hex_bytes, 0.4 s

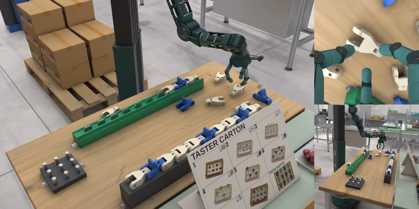R 363 842 1327, 2 100 3, -59 4 -81, 46, tips 0 -31 152, 28 16 152, -27 16 153. Base. Camera 921, -2 59 81, 100 4 0

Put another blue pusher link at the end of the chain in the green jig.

80A81F9C680180181EAFE800800800800800800800800800800800800
